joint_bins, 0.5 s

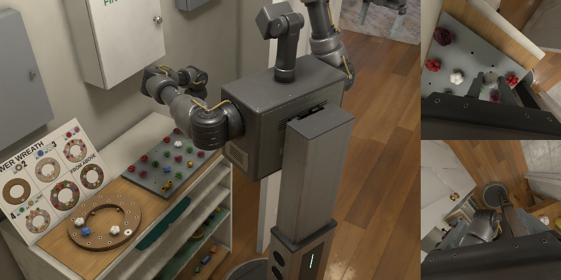R joints 158 -14 33 120 77 93 -162, 30 -373 1486, 2 11 -99, -100 -7 -3, 110. L joints 87 1 -111 80 -69 1 122, 523 35 929, 0 0 -100, -73 -68 0, 33. Torso joints 841. Base. Camera -736 764 2031, 67 -42 -62, -55 -83 -3

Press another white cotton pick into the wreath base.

131 126 133 127 128 128 133 255 147 181 119 214 133 115 155 53 127 128 128 128
